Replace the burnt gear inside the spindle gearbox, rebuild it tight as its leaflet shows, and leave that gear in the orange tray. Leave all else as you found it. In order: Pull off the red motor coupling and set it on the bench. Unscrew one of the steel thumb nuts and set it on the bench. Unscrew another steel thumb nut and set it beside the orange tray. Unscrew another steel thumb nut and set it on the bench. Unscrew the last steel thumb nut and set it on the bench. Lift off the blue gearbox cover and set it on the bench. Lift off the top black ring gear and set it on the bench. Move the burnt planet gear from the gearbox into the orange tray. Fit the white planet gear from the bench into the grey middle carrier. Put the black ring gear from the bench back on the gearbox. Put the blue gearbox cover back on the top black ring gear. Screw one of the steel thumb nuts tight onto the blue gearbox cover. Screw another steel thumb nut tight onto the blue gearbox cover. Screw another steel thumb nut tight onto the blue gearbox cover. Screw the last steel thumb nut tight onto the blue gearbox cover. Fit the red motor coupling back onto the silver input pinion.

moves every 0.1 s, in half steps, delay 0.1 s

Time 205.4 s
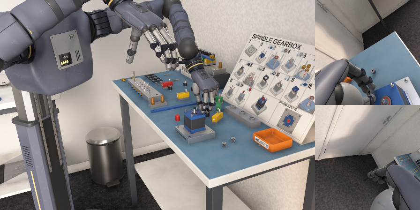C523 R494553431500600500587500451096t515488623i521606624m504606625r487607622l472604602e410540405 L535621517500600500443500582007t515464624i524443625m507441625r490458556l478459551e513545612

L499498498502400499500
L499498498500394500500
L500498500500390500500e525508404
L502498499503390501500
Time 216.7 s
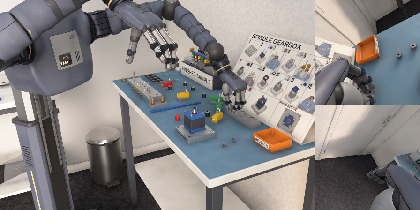C523 R494553430500600500587500451096t515488623i521606624m504606625r487607622l472604602e410540405 L565630534499600501437499578007t514464624i524441625m506443624r490457556l478458551e513546613

L501540502500550500500e498574501
L501538502497548499500e499568494
L498534501497544499500
L500528500499534498500
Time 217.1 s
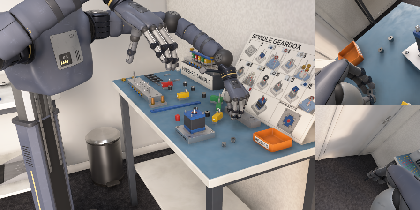C523 R494553431500600500587500451096t515488623i521606624m504606625r487607622l472604602e410540405 L565638534499600500469499595007t514464624i524441625m506443624r490457556l478458551e513560613

L499524498
L498520501500504500500
hold
hold
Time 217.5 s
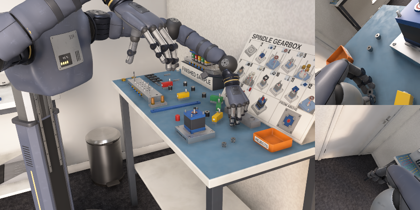C523 R494553430500600500587500451096t515488623i521606624m504606625r487607622l472604602e410540405 L565644534500600500484500599007t514464624i524441625m506443624r490457556l478458551e513566610

L500500500
hold
Lt500495498i499504498m500502499
Lt500499500i500501500m500501500
